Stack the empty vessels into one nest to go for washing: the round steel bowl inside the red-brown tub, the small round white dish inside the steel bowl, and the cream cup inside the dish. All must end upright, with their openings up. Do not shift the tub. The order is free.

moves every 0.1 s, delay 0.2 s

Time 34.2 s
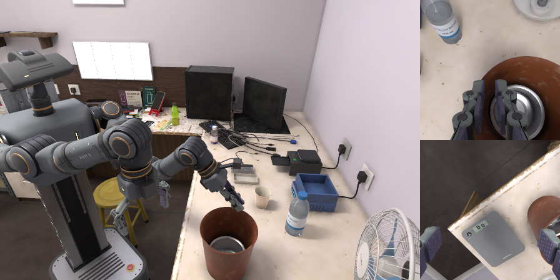C530 R460619352500600500568500573106e387589378 L523641390561579490484500401013e442646439

L528515555500489503500
L528519554501489508500
L527523553501490513500
L526525552500490515500
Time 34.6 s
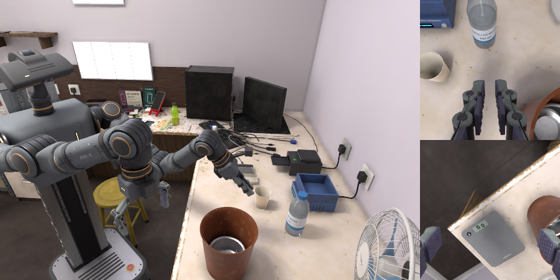C530 R460619352500600500568500573106e387589378 L534644409561579498497500400013e449648452

L525527550499491512500
L525528549499492507500
L521528542500493501500
L516527533
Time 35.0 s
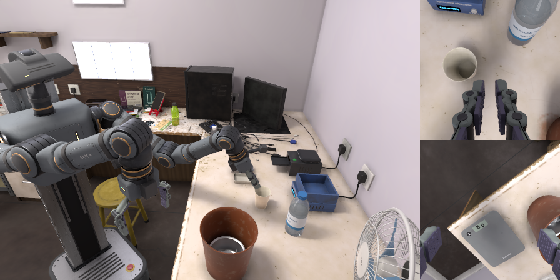C530 R460619352500600500568500573106e387589378 L543652426549587504507500400013e457643463

L509521520501497498500
L504511510
hold
hold
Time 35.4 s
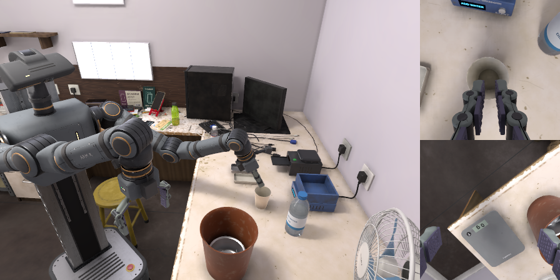C530 R460619352500600500568500573106e387589378 L550663440545589507515500401013e458644472

hold
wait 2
L498499499
hold
hold
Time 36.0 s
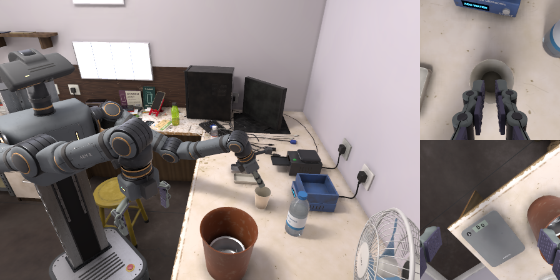C530 R460619352499600500568500573106e387589378 L551664441546588508516500401013e458645472

L499498499
hold
hold
hold
L502505501499500505500
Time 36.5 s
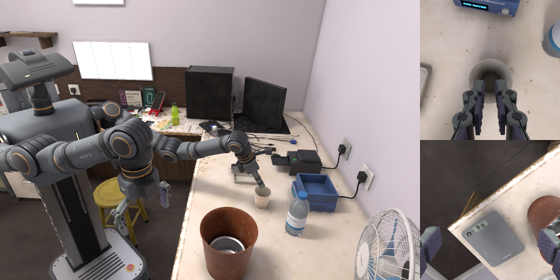C530 R460619352499600500568500573106e387589378 L551664441546588508516500401013e458645472

L505512502498500511500
L508520502498500515500
L507523501498500515500
L503522500498500510500
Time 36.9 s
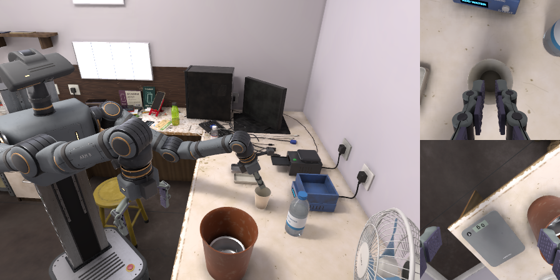C530 R460619352500600500568500573106e387589378 L552666441541591507516500401013e459642470

L500518500499500505500
L498512500
L498508500500500500523
hold
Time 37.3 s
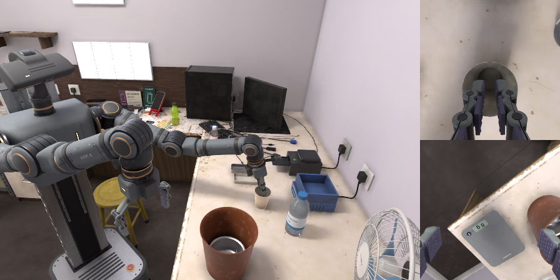C530 R460619352499600500568500573106e387589378 L555673441528596505516500401013e462633466

hold
hold
hold
hold
